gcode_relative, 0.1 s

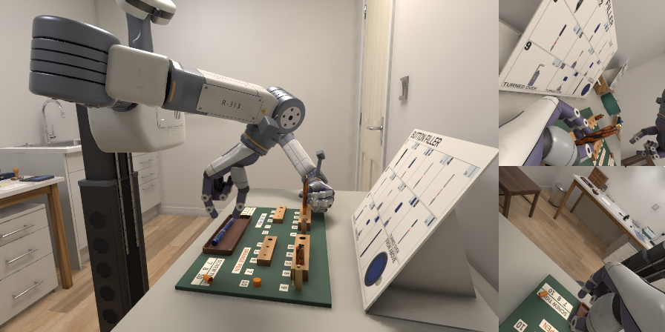R 400 -319 931, -2 0 -100, -99 -14 2, 14, tips 15 26 124, 15 67 125, 6 43 75, -10 40 66, -22 40 60. L 550 -41 884, -55 -83 5, -82 55 18, 10, tips 15 -33 125, 24 -57 125, 7 -59 126, -10 -43 55, -22 -42 51. Base. Camera 570 -825 1121, -22 96 -18, 97 22 -3

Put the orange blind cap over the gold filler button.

T1 G91 G1 X-4.6 Y-9.8 Z-11.0 A-0.1 B-0.1 C5.9 S14.0
T2 G91 G1 X0.0 Y0.0 Z0.0 A0.0 B0.0 C0.0 S0.0
